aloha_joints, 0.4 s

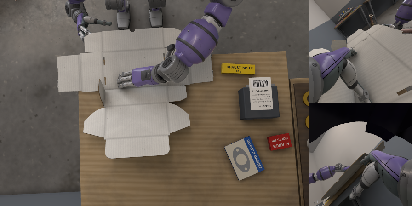R joints 17 -1 18 48 141 -94 -82, 329 -126 743, 40 89 22, 69 -45 57, 96, tips 15 -12 123, 21 104 125, 5 106 125, -13 107 121. L joints 82 27 -68 73 91 -61 -57, 533 33 797, 1 -2 -100, -3 100 -2, 96, tips 15 37 106, 21 -129 107, 4 -132 108, -13 -131 104. Torso joints 421. Base. Camera 759 74 2057, -10 0 -99, 4 100 -1
[1.439, 0.470, -1.192, 1.269, 1.582, -1.057, -0.989, 1.00, 0.015, 0.037, 0.106, 0.021, -0.129, 0.107, 0.004, -0.132, 0.108, -0.013, -0.131, 0.104, 0.300, -0.019, 0.321, 0.842, 2.456, -1.641, -1.439, 1.00, 0.015, -0.012, 0.123, 0.021, 0.104, 0.125, 0.005, 0.106, 0.125, -0.013, 0.107, 0.121, 0.421, 0.000, 0.000, 0.000]

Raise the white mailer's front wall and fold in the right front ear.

[1.443, 0.454, -1.213, 1.248, 1.556, -1.062, -0.976, 1.00, 0.014, 0.035, 0.107, 0.020, -0.130, 0.107, 0.002, -0.123, 0.113, -0.013, -0.131, 0.105, 0.287, -0.031, 0.251, 0.894, 2.450, -1.582, -1.471, 1.00, 0.015, -0.012, 0.123, 0.021, 0.105, 0.124, 0.004, 0.106, 0.125, -0.013, 0.107, 0.121, 0.421, 0.000, 0.000, 0.000]
